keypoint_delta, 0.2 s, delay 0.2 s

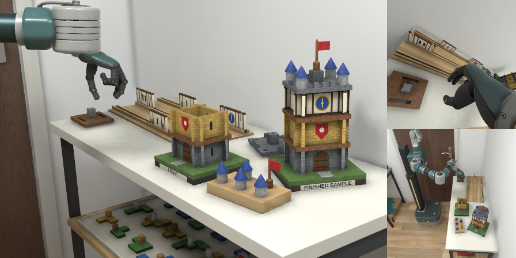R -249 339 1516, 0 100 0, 96 0 28, 37, tips 15 21 124, 24 73 126, 6 72 126, -10 40 66, -22 39 60. Base. Camera 438, -1 28 96, 100 4 0

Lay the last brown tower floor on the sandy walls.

R450517566501500487497500517t500500500i500500500m500500500r500500500l500500500 B500500500
